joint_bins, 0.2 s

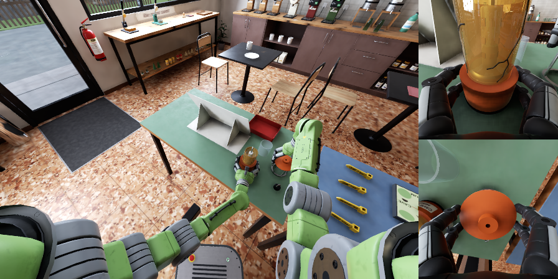R joints 22 7 65 28 137 123 -136, 545 -384 89, 0 0 -100, -31 -95 0, 93, tips 19 -55 147, 18 54 147, -18 54 147, -18 -56 147. L joints -52 8 18 45 74 38 5, 570 -201 31, 93 -30 -21, -31 -95 0, 83, tips 18 51 147, 18 -49 147, -18 -49 147, -18 51 147. Torso joints 748. Base. Camera 110 1 771, 65 3 -76, 4 -100 0

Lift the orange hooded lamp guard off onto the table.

128 128 128 128 128 128 128 194 128 126 128 128 131 128 128 130 128 128 126 128 128 128 128 128 128 128 128 137 128 128 128 128 128 128 128 128 128 128 128 128 128 128 128 128
